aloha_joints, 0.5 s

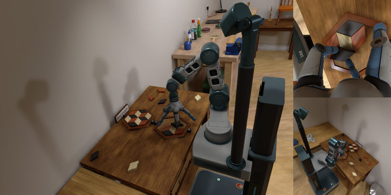R joints 78 -89 4 134 -15 45 81, 330 -48 56, -10 16 -98, 50 -85 -19, 40, tips 0 -29 157, 114 0 146, 0 29 157, -113 0 147. Torso joints 550. Base. Camera -120 911 968, 47 -70 -54, -87 -47 -16
[1.364, -1.561, 0.072, 2.340, -0.256, 0.777, 1.410, 0.25, 0.000, -0.029, 0.157, 0.114, 0.000, 0.146, 0.000, 0.029, 0.157, -0.113, 0.000, 0.147, 0.550, 0.000, 0.000, 0.000]

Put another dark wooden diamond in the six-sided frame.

[1.377, -1.553, 0.075, 2.353, -0.255, 0.772, 1.398, 0.15, 0.000, -0.027, 0.157, 0.114, 0.000, 0.147, 0.000, 0.026, 0.156, -0.114, 0.000, 0.146, 0.550, 0.000, 0.000, 0.000]
